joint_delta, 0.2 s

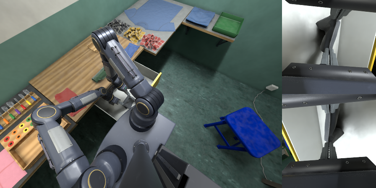R joints 4 61 -16 106 -20 42 -84, 301 -271 741, -51 -4 -86, 86 2 -52, 2. L joints -12 94 32 77 -36 50 -28, 299 -172 722, -51 -23 -83, -85 -1 52, 3. Torso joints 543. Base. Head -55 66. Camera 8 -50 1534, 23 -33 -91, -82 -57 0

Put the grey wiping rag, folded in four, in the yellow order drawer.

R477486486525486443523498 L486477478527474448523497 E501500
